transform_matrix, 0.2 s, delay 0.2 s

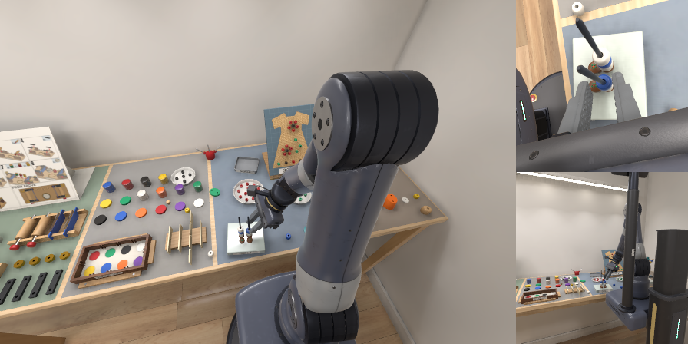R 325 92 96, -4 56 -83, 100 7 0, 25. Base. Camera 18 137 700, 66 -14 -74, -21 -98 0
matrix: -0.063 0.997 -0.040 0.325 0.827 0.074 0.558 0.092 0.559 0.002 -0.829 0.096; gripper: 0.025
base: 0.000 0.000 0.000

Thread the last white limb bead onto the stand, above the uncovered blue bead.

matrix: -0.162 0.984 -0.076 0.322 0.844 0.178 0.505 0.086 0.511 0.017 -0.860 0.180; gripper: 0.036
